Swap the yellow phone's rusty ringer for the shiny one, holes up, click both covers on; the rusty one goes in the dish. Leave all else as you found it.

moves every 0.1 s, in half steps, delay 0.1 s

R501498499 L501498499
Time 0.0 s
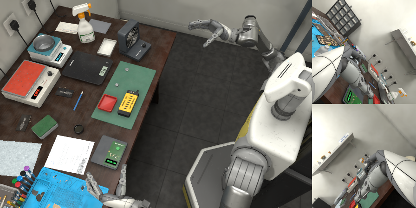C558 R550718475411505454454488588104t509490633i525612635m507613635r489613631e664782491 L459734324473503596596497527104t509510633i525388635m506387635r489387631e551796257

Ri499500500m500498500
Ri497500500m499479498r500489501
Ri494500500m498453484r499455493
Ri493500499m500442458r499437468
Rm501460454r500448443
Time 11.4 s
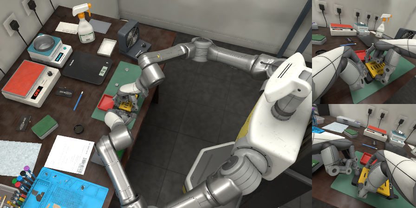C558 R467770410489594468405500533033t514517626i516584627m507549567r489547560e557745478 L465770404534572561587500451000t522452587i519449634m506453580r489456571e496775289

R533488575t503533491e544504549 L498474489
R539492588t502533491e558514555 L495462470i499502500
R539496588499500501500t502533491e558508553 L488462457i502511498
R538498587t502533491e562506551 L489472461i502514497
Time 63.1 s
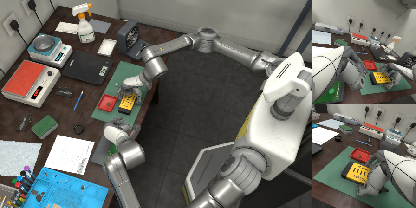C558 R471774422489594469405499531038t513513630i517588632m507547570r489545562e564740489 L466750385519557580597500476000t523452587i519448635m506453580r489456571e504773272

R509496519r500499504e510506508 L503504516499502501500
R514496530t500499500m500500504r500499503e519510515 L504508526497506503500
R516498536t500499500m500500503r500499503 L505512533494508503500
R515498532i500501500m500500503r500500503 L506514540493510504500
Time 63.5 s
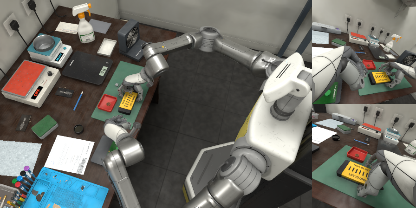C558 R472774427489594469405499531040t513512630i517589631m507547577r489543568e567741491 L466752388521559578596501473000t523452587i519448635m506453580r489456571e502774274

R513498526 L506516543493510504500
R509498516 L505516544493510504500
R505498506t500499500r500500501 L506516546493510504500
Rm500500501 L506516546493512504500
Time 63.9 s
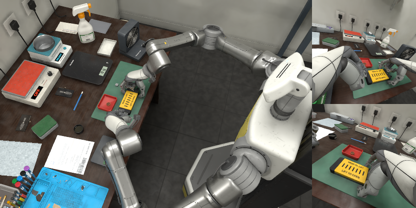C558 R474774431489594469405499531041t513512630i517590631m507547579r489544570e571741494 L467756398525564573594501466000t523452587i519448635m506453580r489456571e498773281

R503496500 L505516544493512501500e483504544
R503494500 L506514546493510501500e485504546
R501488501 L507516547493510504500e485500546
R501478501 L508516544493510504500e486500542
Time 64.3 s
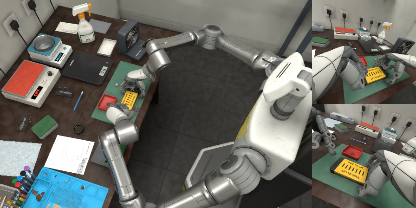C558 R474773432489595469405499531041t512511630i517590631m507547580r489544571e571740494 L468760407531568567591500458000t523452587i519448635m506453580r489456571e494773290

R503470506 L508516541493510504500
R506470516 L505514536496508504500
R511476528 L505514530497504503500
R517478546493500501500 L507512523
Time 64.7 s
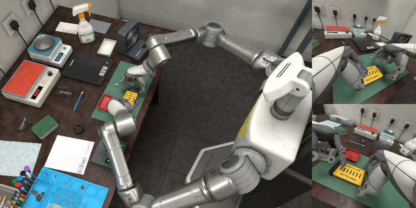C558 R475768434489595469405499531041t512511630i517590631m507547580r489544571e571737495 L469764416533571562588501452000t523452587i519448635m506453580r489456571e491773298

R522478561489502502500 L508512517500500500500
R521484556489502502500 L508512515
R516492539491502502500 L508510512
R510498520494502503500 L507510510
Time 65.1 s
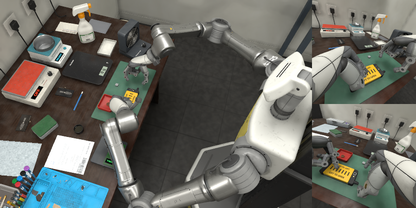C558 R479764445487592463405500532041t512511630i517590631m507547580r489544571e580737502 L470767420534572561587500451000t523452587i519448635m506453580r489456571e491774302

L505508509
hold
hold
R501498499 L503498500
hold
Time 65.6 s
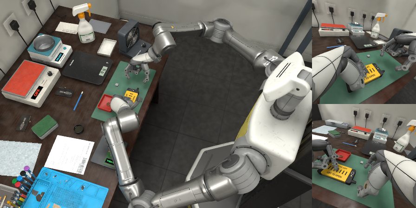C558 R479764447486591462406500533041t512511630i517590631m507547580r489544571e583738503 L471769421534572561588500452000t523452587i519448635m506453580r489456571e492775303

hold
L501502499500496500500
L501506499500494500500
L501508499500494500500
L501508499
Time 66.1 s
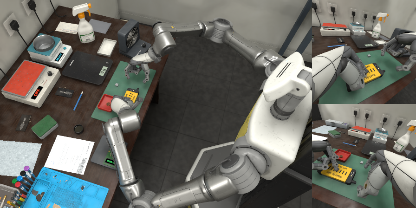C558 R479764447486591462406500533041t512511630i517590631m507547580r489544571e583738503 L471769421532571562589501454000t523452587i519449634m506453580r489456571e492775303

L501512499
L500516500
L501520501
L503522500i499498501
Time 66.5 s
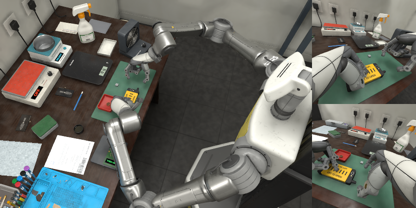C558 R479764447486591462406499533041t512511630i517590631m507547580r489544571e583738503 L470770421531571563589501455000t523452587i519450634m506453580r489456571e493776302

L503524500i499497501
L503526500i499496501
L504528499
L504530499i499496501
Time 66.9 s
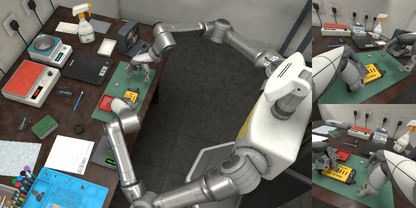C558 R479764447486591462406499533041t512511630i517590631m507547580r489544571e583738503 L470770421531571564589502455000t522453587i519451633m506453580r489456571e493776302

hold
hold
R504494502496502501500t499496503i499504503 L504510499i498492503e501506507
R510486505490502504500t499494503i500507504 L503494497i497492503
R518476505483504508500t499493503i500507503 L502480490i498494502
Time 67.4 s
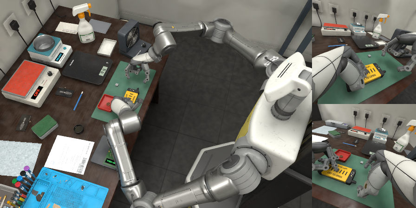C558 R480764447486591460406500533043t512510631i516592632m507547580r489544571e583739503 L470770421531571563589501455000t522453587i519450634m506453580r489456571e493777302

R527468506477506510500i500504501 L499468474500496500500i498495501
R531464507472508511500 L497458446507490499500i500501500
R529466506471508513500e545534511 L493456420512484495500i500503499e519500434
R529468506471506513500 L492458408514482495500i500501500e528502426
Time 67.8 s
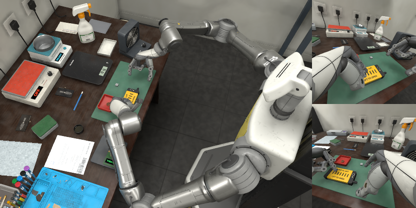C558 R484758448478582447407499538054t511503634i516599635m507547580r489544571e591742507 L470764415529570565591501458000t523452587i518447635m506453580r489456571e492774298

R528468507472506511500 L490458405513482496500i500501500e530500422
R528468507472506511500 L491458406512482495500i500501500e532498425
R527470506472506511500 L492460410512482495500
R521478505478506509500 L494468430510486496500
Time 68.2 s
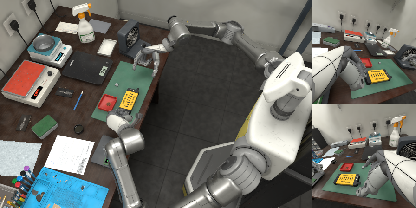C558 R489750449468567433409499542054t511503634i516599635m507547580r489544571e601748509 L467755396522562575596501471000t523452587i518448635m506453580r489456571e499774281

R514486504486504505500 L495478453509490498500
R507494502 L497488476
R503498500 L500496492
hold
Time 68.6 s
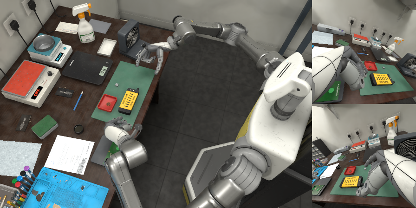C558 R492746450463558427411501545054t511503634i516599635m507547580r489544571e606751510 L466750385517557580598501479000t523452587i519449634m506453580r489456571e504773272

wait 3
R501498499
R500500497
hold
hold
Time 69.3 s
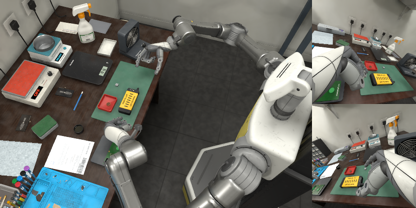C558 R492746449463558427411501545054t511503634i516599635m507547580r489544571e606751509 L466750385517557580598501479000t523452587i519449634m506453580r489456571e504773272

R503498500
hold
hold
hold
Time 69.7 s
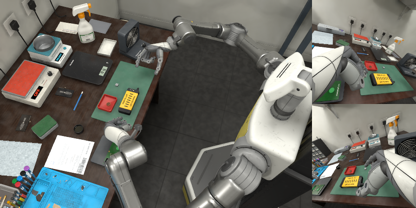C558 R492746449463558427411501545054t511503634i516599635m507547580r489544571e606751509 L466750385517557580598501479000t523452587i519449634m506453580r489456571e504773272

hold
hold
hold
hold
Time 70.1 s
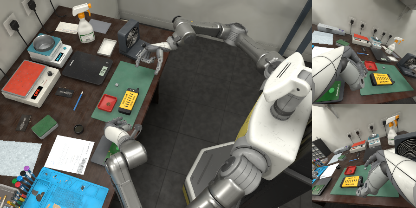C558 R492746449463558427411501545054t511503634i516599635m507547580r489544571e606751509 L466750385517557580598501479000t523452587i519449634m506453580r489456571e504773272

done
